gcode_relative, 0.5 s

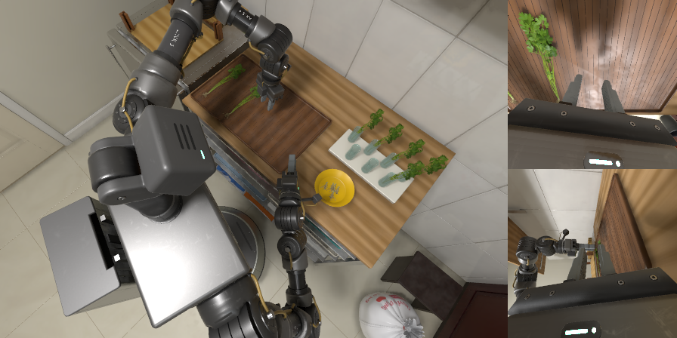R 429 57 116, 60 79 -14, 12 -26 -96, 22. L 488 326 82, -8 -1 -100, 4 -100 0, 38. Base. Camera 138 -173 919, 18 31 -93, 87 -50 0

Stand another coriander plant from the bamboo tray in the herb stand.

T1 G91 G1 X-6.3 Y26.7 Z2.5 A10.6 B5.4 C2.1 S22.2
T2 G91 G1 X-28.0 Y72.9 Z-10.6 A-0.9 B12.0 C8.7 S37.6
